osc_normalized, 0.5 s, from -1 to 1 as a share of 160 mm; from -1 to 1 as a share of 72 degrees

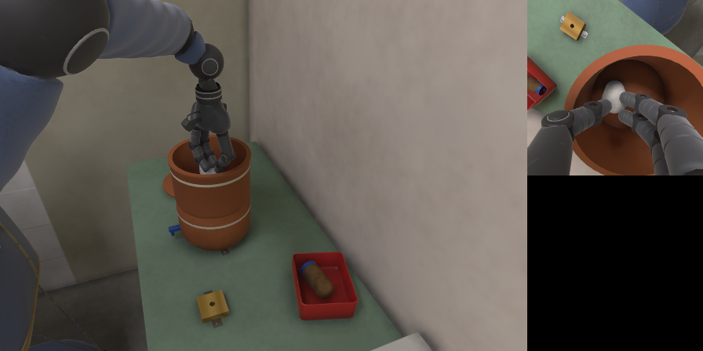R 663 13 266, 0 1 -100, -47 88 1, 10, tips 0 -17 176, 15 16 178, -15 16 178. Base. Camera 477 -759 761, 32 76 -56, 92 -38 1

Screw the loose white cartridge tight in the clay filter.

[-0.005, -0.002, -0.003, -0.004, 0.009, -0.740, 0.84, 0.000, 0.007, -0.005, 0.000, 0.007, 0.009, 0.000, 0.000, 0.000, 0.000, 0.000, 0.000]
